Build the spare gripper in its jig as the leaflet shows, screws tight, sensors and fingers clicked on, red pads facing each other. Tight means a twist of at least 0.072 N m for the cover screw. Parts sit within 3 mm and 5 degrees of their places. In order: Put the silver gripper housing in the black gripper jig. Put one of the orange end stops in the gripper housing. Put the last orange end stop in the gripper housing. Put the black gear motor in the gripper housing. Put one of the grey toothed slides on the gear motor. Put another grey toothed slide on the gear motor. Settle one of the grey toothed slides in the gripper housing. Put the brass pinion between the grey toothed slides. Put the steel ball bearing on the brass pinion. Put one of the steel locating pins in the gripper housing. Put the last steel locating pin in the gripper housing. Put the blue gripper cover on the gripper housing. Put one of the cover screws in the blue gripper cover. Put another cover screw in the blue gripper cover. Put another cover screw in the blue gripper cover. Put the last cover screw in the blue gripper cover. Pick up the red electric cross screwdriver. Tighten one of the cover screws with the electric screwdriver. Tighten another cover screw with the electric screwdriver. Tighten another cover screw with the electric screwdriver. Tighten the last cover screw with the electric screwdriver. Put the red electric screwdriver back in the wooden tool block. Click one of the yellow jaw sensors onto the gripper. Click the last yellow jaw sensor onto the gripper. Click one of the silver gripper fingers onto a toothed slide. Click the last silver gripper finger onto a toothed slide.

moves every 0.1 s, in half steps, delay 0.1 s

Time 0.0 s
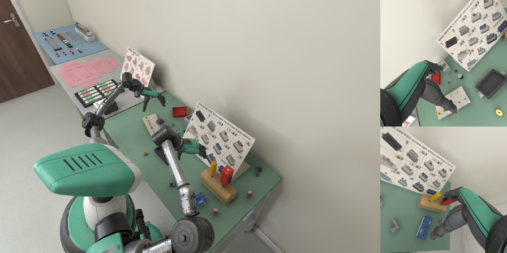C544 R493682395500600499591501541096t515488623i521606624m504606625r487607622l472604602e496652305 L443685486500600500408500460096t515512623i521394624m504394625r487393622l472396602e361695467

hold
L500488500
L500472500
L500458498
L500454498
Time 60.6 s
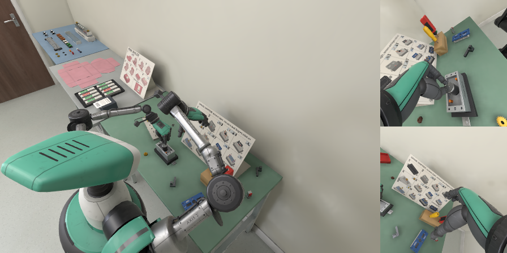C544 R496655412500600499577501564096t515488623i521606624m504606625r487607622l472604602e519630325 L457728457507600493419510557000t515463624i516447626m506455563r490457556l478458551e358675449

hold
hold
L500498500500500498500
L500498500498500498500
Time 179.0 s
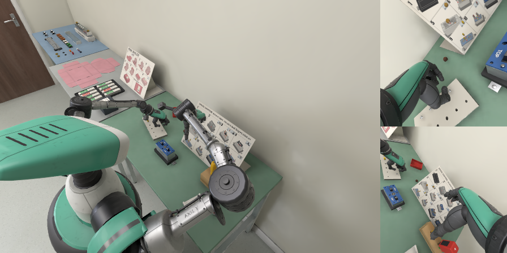C544 R496665422500600500537500593096t515488623i521606624m504606625r487607622l472604602e520615320 L449739502501600499403501477007t517470606i518439607m506457573r490460566l479461559e364657450

L494528518502508502500t500499500i500499500
L496526514502506500500
L498526506500504500500
L498522504
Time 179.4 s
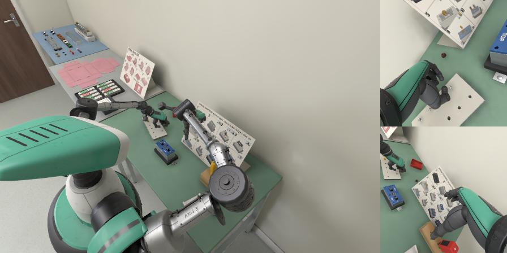C544 R496665422500600500537500593096t515488623i521606624m504606625r487607622l472604602e520615320 L448746506501600500401501483006t517469606i518438608m506457574r490460566l479461559e370661451

L500516500
L500512500
hold
L500502500
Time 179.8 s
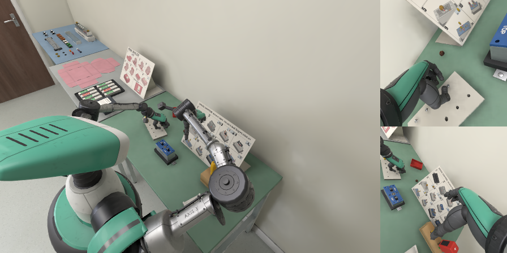C544 R496665422500600500537500593096t515488623i521606624m504606625r487607622l472604602e520615320 L448749506501600500401501483006t517469606i518437608m506457574r490460566l479461559e372663451

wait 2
L500500500
L500504500
L500508500
L500508500500500502500
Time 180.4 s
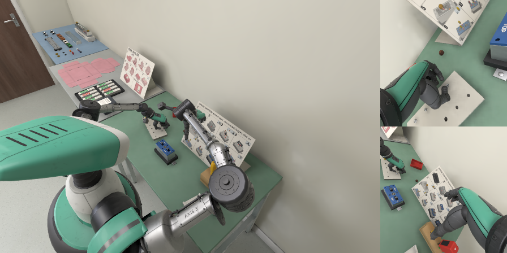C544 R496665422500600500537500593096t515488623i521606624m504606625r487607622l472604602e520615320 L448750506501600500401501483006t517469606i518437608m506457574r490460566l479461559e372663451

L500508500
L498508500
L498508500
L500508500
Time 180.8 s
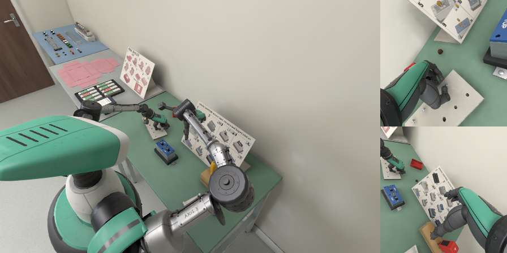C544 R496665422500600500537500593096t515488623i521606624m504606625r487607622l472604602e520615320 L448752506500600500401500483006t517469606i518437608m506457574r490460566l479461559e373664451

L500510500
L500510500
L500508500
L500508500
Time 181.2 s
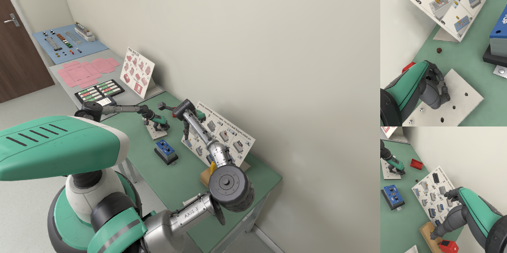C544 R496665422500600500537500593096t515488623i521606624m504606625r487607622l472604602e520615320 L448754506500600500401500483006t517469606i518437608m506457574r490460566l479461559e374665451

L500510498
L498510498
L500498500
L500498500
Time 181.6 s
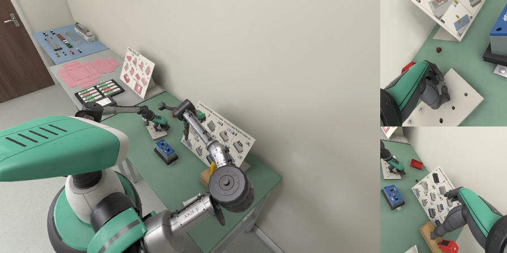C544 R496665422500600500537500593096t515488623i521606624m504606625r487607622l472604602e520615320 L448755506501600500401501483006t517468606i518437607m506457574r490460566l479461559e375666451

L500500500i500500501
hold
hold
hold
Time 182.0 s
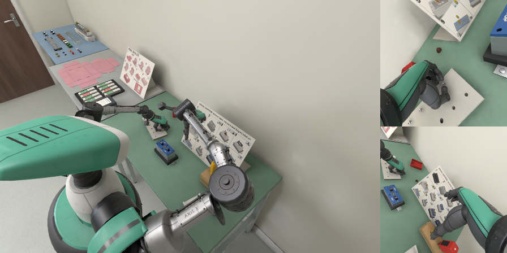C544 R496665422500600500537500593096t515488623i521606624m504606625r487607622l472604602e520615320 L448755506500600500401500483007t517469606i518437608m506457574r490460566l479461559e374666451

L500498498
L500496498
hold
L500496500
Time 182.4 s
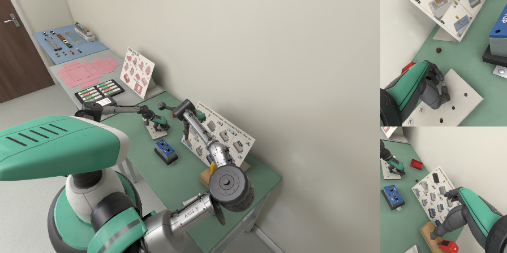C544 R496665422500600500537500593096t515488623i521606624m504606625r487607622l472604602e520615320 L448754506500600500401500483007t517469606i518437608m506457574r490460566l479461559e374666451

Lt500497500i500503500
Lt500495500i500505500
Li500506500
Li501506499
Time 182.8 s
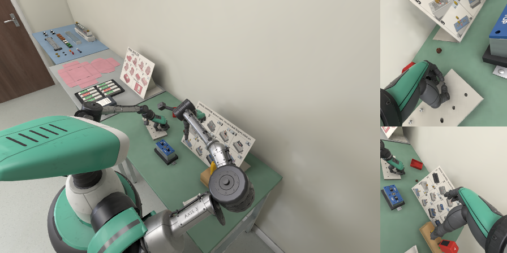C544 R496665422500600500537500593096t515488623i521606624m504606625r487607622l472604602e520615320 L448754506500600500401500483001t517465606i518441608m506457574r490460566l479461559e374665451

Li501506499
Lt500502500i500501499
Lt500500499i500502499m500500499r500500499l500500499
Lt501498498i501502498m500500497r500500497l501500497
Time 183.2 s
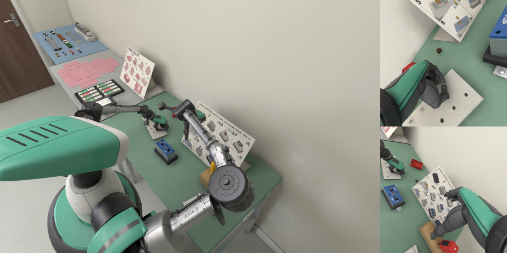C544 R496665422500600500537500593096t515488623i521606624m504606625r487607622l472604602e520615320 L448754506500600500401500483000t517465606i519444608m506457574r490460566l479461559e374665451

Lt501497498i501504498
L500498500t501497499i501504499m500500497r500500497
L500496500m500500497r500500497l500500498
L500494500t500498499i500502499m500500497l500500498
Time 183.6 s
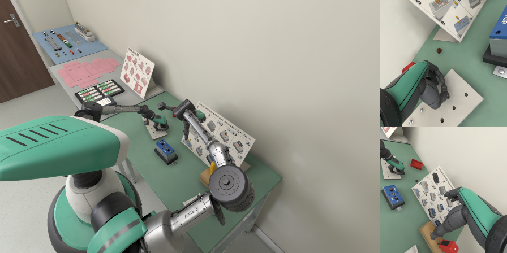C544 R496665422500600500537500593096t515488623i521606624m504606625r487607622l472604602e520615320 L448754506500600500401500483000t518465606i519446608m506456570r490460562l479461556e374665451

Lt500499499m500500497r500499498l500499498
hold
hold
L500494500t500498499i500502499m500500501
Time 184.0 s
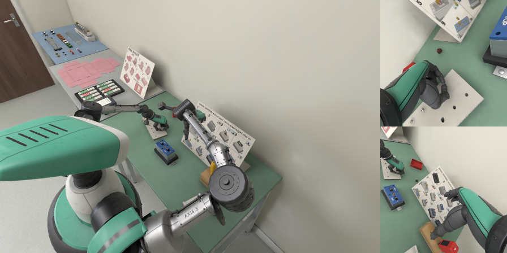C544 R496665422500600500537500593096t515488623i521606624m504606625r487607622l472604602e520615320 L448753506500600500401500483000t518465606i519446607m506456567r491459560l479460554e374665451

L500486498
L500472496
L502460490500502500500
L506454466500508500500
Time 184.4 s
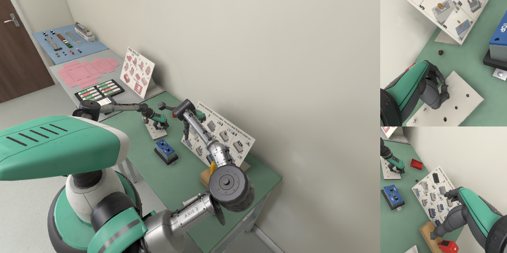C544 R496665422500600500537500593096t515488623i521606624m504606625r487607622l472604602e520615320 L448748505500600500401500484000t518465606i519446607m506457568r491459560l479460554e371662451

L511452438498514500500
L513454414496518500500
L515456402496520500500
L515460404496520500500t500497499i501503499
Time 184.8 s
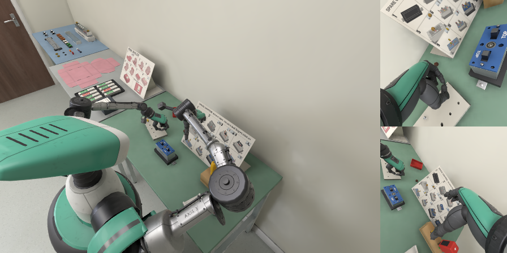C544 R496665422500600500537500593096t515488623i521606624m504606625r487607622l472604602e520615320 L450738489500600499400500496000t518465606i519446607m506457568r491459560l479460554e361656449

L515466414496518500500m500499499
L513474430496516500500i501504498r499499499
L509484444496514500500t500496499m500499498r499499498l500499499
L506502464
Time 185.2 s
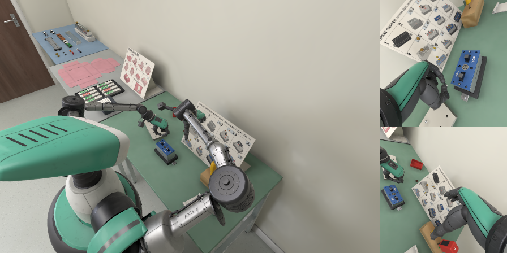C544 R496665422500600500537500593096t515488623i521606624m504606625r487607622l472604602e520615320 L453732474500600498400500507000t518465606i519446608m506456567r490459560l479460554e358654448

L502516484t500497499i500503499r500500499
L500516494498502500500m500501501r500500501l500501501
hold
hold
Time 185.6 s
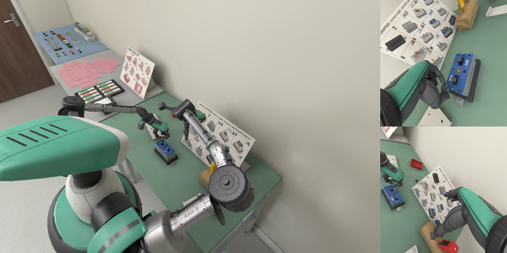C544 R496665422500600500537500593096t515488623i521606624m504606625r487607622l472604602e520615320 L453735471500600497400500510000t517465607i519446608m506456566r490458559l478459554e358655448

hold
L502502500
L502504502
hold
L500502500
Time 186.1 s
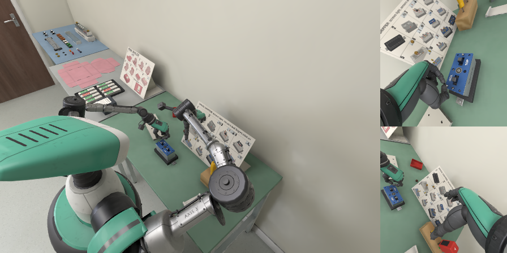C544 R496665422500600500537500593096t515488623i521606624m504606625r487607622l472604602e520615320 L453735471500600496400500510000t517465607i519446608m506456567r490458560l478460554e358655448

hold
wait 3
L498498500
L498500500
L500504500
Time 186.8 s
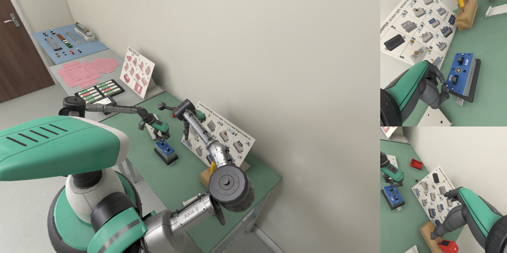C544 R496665422500600500537500593096t515488623i521606624m504606625r487607622l472604602e520615320 L453736471500600496400500510000t517465607i519446608m506456567r490458560l478460554e358655448

L500506500
L500504500502500500500
L500504500
L500504500
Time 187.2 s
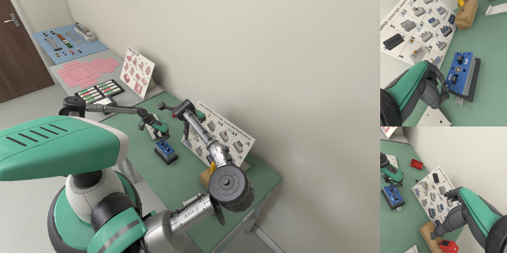C544 R496665422500600500537500593096t515488623i521606624m504606625r487607622l472604602e520615320 L453737471500600497400500510000t517465607i519446608m506456567r490458560l478460554e358655448

L502504500
L502504498
hold
Lm500500501r500500501
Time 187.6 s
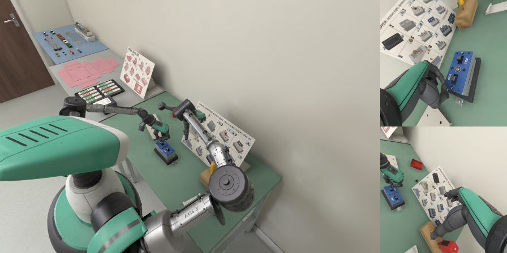C544 R496665422500600500537500593096t515488623i521606624m504606625r487607622l472604602e520615320 L454738471500600497400500510000t517463606i519448608m506456567r490458560l478460554e359656448

L498500500t500498500
Li500502499
Lt500499500
Li500501500
L500500500t500501500i500500499
Lt500502500i500499500
Lt500503500i500498500
Lt500504501i500497500
Lt500506502i499495500
Lt500506502
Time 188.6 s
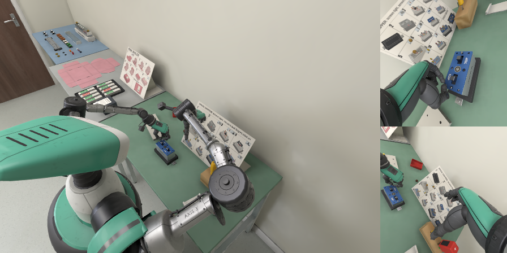C544 R496665422500600500537500593096t515488623i521606624m504606625r487607622l472604602e520615320 L453738471500600497400500510001t517466606i519444608m506456568r490458561l478460554e359656448

Lt500505500
Lt500501499i500497500m500500502r500501502l500500502
L500496500t500497499m500501503r500500502l501501503
L500480502m500500505r500500502l501501504
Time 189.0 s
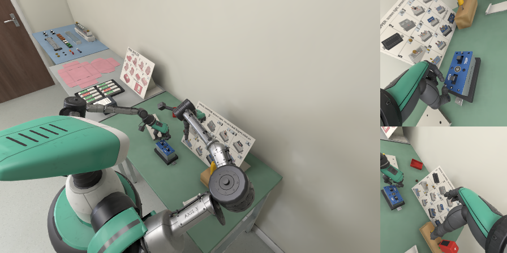C544 R496665422500600500537500593096t515488623i521606624m504606625r487607622l472604602e520615320 L453738471500600497400500510006t517470606i518440608m506457569r490459562l478460555e359656448

L498466510500496498500t500499500i499498500m500501503r500500502
L490476538500486498500m500499503r500500502
L481498568500478500500l500500501e502492502
L475516592502470500500r500500501l500500501
